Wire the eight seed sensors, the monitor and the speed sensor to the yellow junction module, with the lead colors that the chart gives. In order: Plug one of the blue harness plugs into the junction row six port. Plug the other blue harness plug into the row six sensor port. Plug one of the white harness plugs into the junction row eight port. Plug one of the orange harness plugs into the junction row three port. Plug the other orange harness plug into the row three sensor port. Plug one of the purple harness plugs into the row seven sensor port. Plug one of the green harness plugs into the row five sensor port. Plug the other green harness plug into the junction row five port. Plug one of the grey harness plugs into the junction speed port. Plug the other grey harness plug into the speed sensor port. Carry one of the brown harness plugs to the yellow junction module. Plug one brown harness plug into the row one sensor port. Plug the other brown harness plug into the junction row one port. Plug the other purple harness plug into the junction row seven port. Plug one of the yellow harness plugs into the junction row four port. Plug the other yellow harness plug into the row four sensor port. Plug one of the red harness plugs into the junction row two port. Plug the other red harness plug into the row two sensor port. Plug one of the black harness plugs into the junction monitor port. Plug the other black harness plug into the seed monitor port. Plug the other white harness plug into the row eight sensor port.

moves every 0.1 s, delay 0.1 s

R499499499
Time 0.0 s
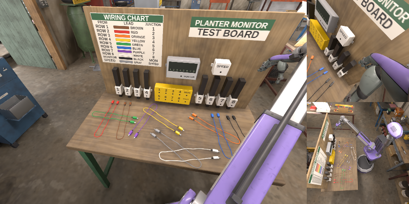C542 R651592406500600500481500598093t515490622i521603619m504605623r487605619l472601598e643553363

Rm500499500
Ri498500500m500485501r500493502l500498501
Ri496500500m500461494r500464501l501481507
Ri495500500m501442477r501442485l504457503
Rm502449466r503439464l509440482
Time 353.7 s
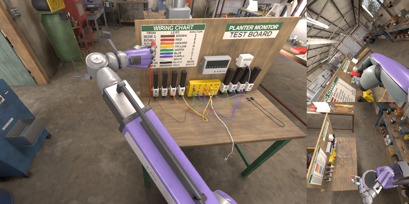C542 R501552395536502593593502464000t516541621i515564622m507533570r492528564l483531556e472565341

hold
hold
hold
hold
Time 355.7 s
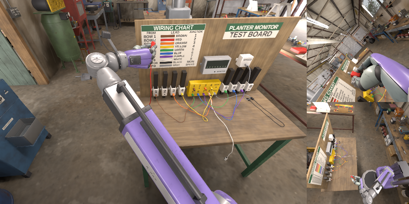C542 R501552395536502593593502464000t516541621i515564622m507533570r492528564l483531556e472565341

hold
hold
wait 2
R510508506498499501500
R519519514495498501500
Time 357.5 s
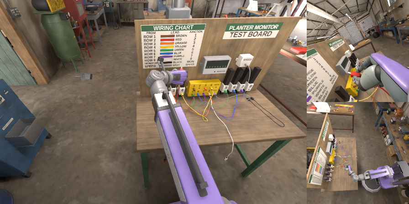C542 R544601429519538590598496481000t516541621i515564622m507533570r492528564l483531556e514593364

R541543530489496501500
R539541529490496500500
R529531521493497500500
R520521514495498500500
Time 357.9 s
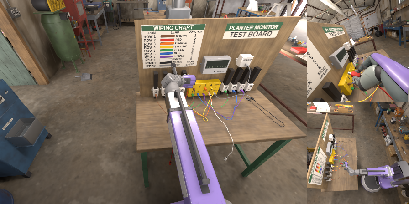C542 R560620441513551585599495488000t516541621i515564622m507533570r492528564l483531556e529602375

R522522516494499500500
R531531523491498500500
R536536527490497500500
R536537527490497500500
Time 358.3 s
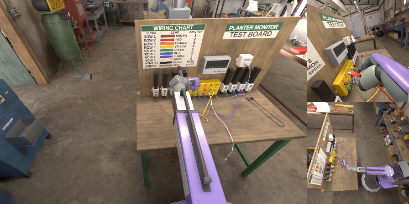C542 R571631449511559580599494491000t516541621i515564622m507533570r492528564l483531556e538608384

R536537527490498499500
R536537528490498499500t505531482
R536537527490498499500
R536537527491498499500
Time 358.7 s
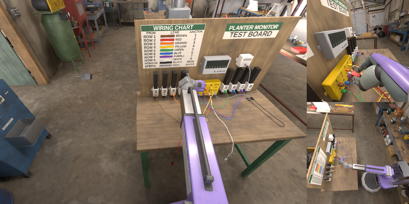C542 R585647460509570571600492496000t516541621i515564622m507533570r492528564l483531556e552618398

R536537527491497499500
R534538528492496499500
R523541530495496499500
R512541530498495499500
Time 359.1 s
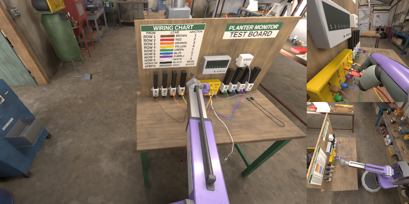C542 R601666473506579561600491502000t516541621i515564622m507533570r492528564l483531556e567632416

R503527523
R500510514
R499500506
hold
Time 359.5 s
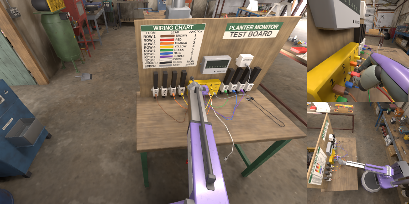C542 R603676481505580560599490506000t516541621i515564622m507533570r492528564l483531556e569638422

hold
hold
hold
hold
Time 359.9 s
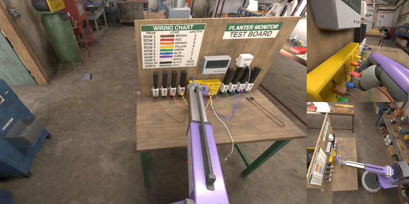C542 R603676482505579560599490506000t516541621i515564622m507533570r492528564l483531556e569638422

R499498499
R498498499
hold
hold
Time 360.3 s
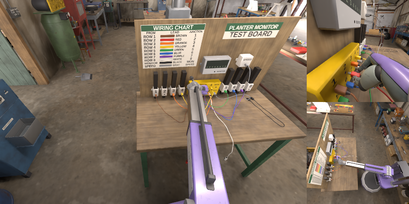C542 R602676482505579561599490506000t516541621i515564622m507533570r492528564l483531556e568638422

hold
hold
hold
hold
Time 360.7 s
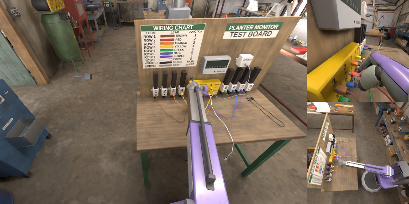C542 R602676482505579561599490506000t517541621i515564622m507533570r492528564l483531556e568638422

R500499501
R499499503
R499499505
R500499505
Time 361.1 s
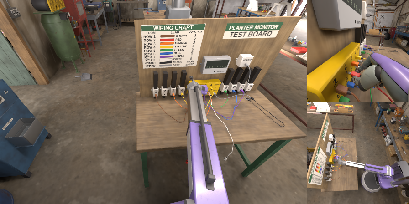C542 R602676483505579561599490506000t517541621i515564622m507533570r492528564l483531556e568638424

R500499505
R499499505t503531482i507464484
hold
hold
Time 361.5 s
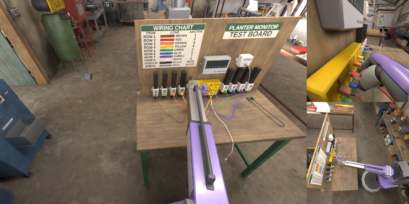C542 R602676485505580560599490505000t516541621i515564622m507533570r492528564l483531556e568638426

R500499501
hold
hold
hold
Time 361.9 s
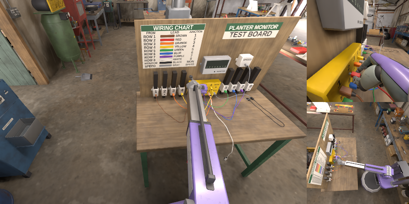C542 R602676486505580560599490505000t515541621i515564622m507533570r492528564l483531556e568638426

hold
R499499501
R498500502500502500500
R498500504500505500500
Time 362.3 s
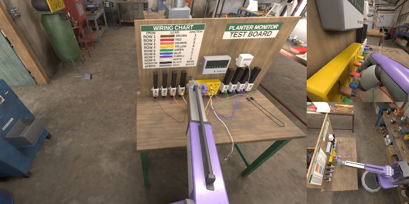C542 R602676486505580560599490505000t515541621i515564622m507533570r492528564l483531556e568638426

R497500505500506501500
R498500506500505503500
R498500506500504505500
R499500506500503506500t507530483
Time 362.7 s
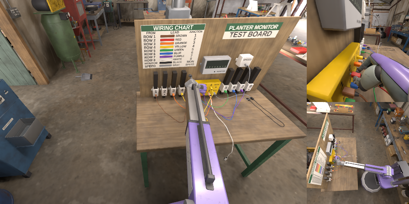C542 R602676487508580560600493497000t513541621i515564622m507533570r492528564l483531556e566637431

R499500507500502507500
R499501507500501508500
R499501508500501509500
R499501508500500509500t510530483
